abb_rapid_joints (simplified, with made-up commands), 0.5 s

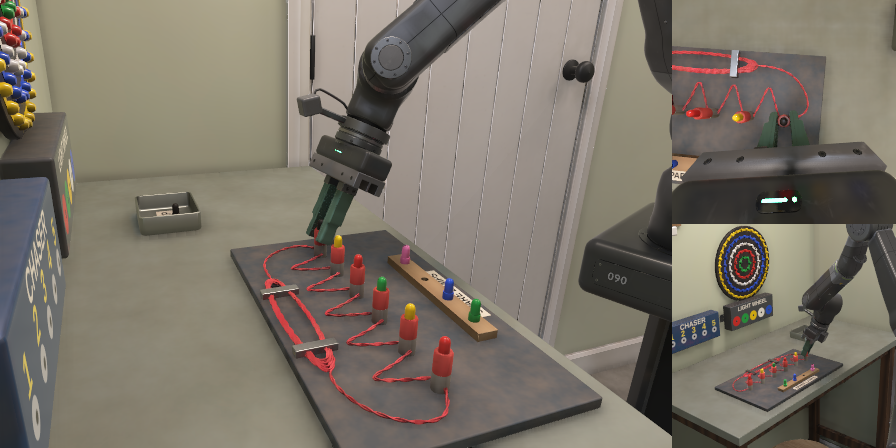R joints 35 43 88 21 26 142, 513 -346 47, 41 -10 -91, -23 -97 0, 16. Torso joints 434. Base. Camera 983 147 318, -66 -66 -36, -71 70 3
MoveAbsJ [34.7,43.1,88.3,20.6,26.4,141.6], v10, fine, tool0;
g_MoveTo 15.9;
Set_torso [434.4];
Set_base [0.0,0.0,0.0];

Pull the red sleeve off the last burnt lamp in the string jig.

MoveAbsJ [34.6,39.4,87.6,17.9,30.6,144.7], v80, fine, tool0;
g_MoveTo 0.0;
Set_base [0.1,0.0,0.0];
